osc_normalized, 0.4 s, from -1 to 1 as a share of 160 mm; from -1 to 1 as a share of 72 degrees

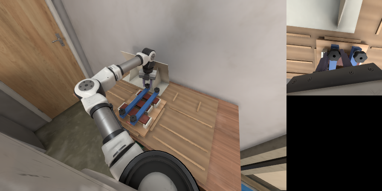R 769 170 134, 0 0 -100, 8 -100 0, 37. Base. Camera 246 26 589, 66 22 -72, 32 -95 0

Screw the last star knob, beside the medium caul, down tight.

[0.000, 0.000, 0.000, 0.002, 0.001, -0.159, 0.13, 0.000, 0.000, 0.000]
